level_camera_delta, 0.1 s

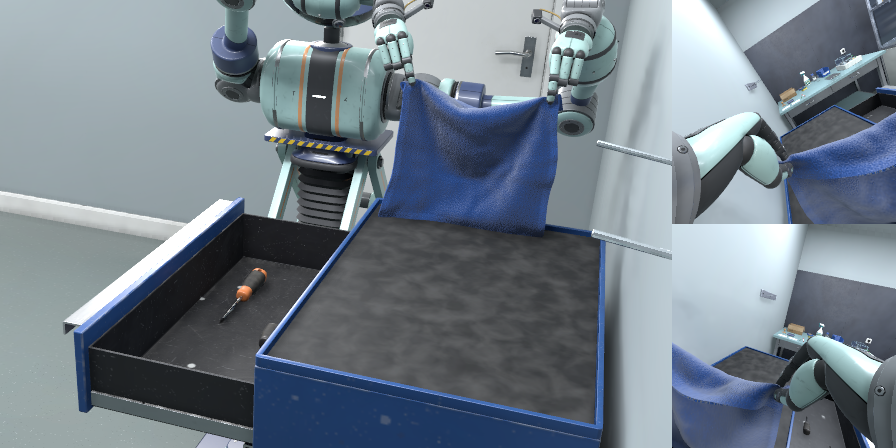R 157 342 1574, 30 86 -41, -25 -34 -90, 0, tips 16 38 124, 19 54 125, 7 45 62, -10 43 55. L 407 343 1493, -17 94 -30, 25 34 91, 0, tips 17 -40 122, 17 -58 124, 7 -45 63, -10 -43 55. Camera 779, 2 38 93, 100 -6 0

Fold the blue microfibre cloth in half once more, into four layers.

R492529475497501503500t501517493i500483492m500499501r500500500 L493528475500500500500t500487495i501516494m500500500r500500500
